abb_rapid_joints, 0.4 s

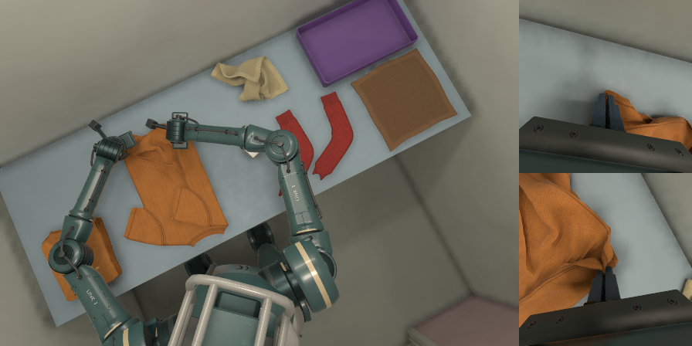R joints 84 17 -99 71 74 -69 -5, 593 -69 833, 28 1 -96, 86 -45 24, 3. L joints 80 18 -95 59 69 -62 47, 654 127 816, 37 0 -93, 0 -100 0, 4. Torso joints 356. Base. Camera 207 -154 2061, 12 -6 -99, -45 -89 0
T_ROB_R: MoveAbsJ [83.7,16.6,-98.7,70.7,74.0,-69.0,-4.7], vmax, fine, tool0;
T_ROB_R: g_MoveTo 2.7;
T_ROB_L: MoveAbsJ [79.5,18.2,-95.2,59.0,69.4,-62.0,47.3], vmax, fine, tool0;
T_ROB_L: g_MoveTo 3.6;
Set_torso [355.7];
Set_base [0.0,0.0,0.0];

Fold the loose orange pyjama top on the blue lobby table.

T_ROB_R: MoveAbsJ [83.9,16.6,-98.5,70.4,74.3,-69.2,-5.1], vmax, fine, tool0;
T_ROB_R: g_MoveTo 3.9;
T_ROB_L: MoveAbsJ [79.4,18.0,-95.2,58.3,69.6,-62.1,46.9], vmax, fine, tool0;
T_ROB_L: g_MoveTo 4.2;
Set_base [0.0,-0.3,0.0];
